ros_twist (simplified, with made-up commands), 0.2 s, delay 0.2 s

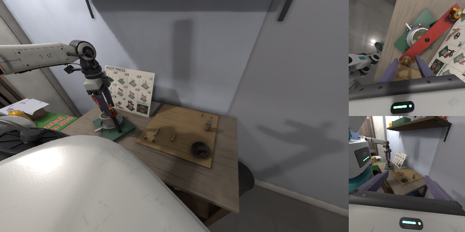R 376 -294 410, 22 96 -19, 97 -23 -6, 128. L 247 607 196, 0 0 -100, 59 81 0, 62. Base. Head 43 41. Camera 131 58 552, 55 51 -66, 68 -73 0

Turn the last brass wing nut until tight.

right_twist: {linear: {x: 0.000, y: 0.000, z: 0.000}, angular: {x: 0.00, y: 0.00, z: 0.00}}
right_gripper: {position: 0.128}
left_twist: {linear: {x: 0.000, y: 0.000, z: 0.000}, angular: {x: 0.01, y: 0.00, z: 0.91}}
left_gripper: {position: 0.022}
cmd_vel: {linear: {x: 0.000, y: 0.000}, angular: {z: 0.00}}
head: {pan: 0.00, tilt: 0.00}
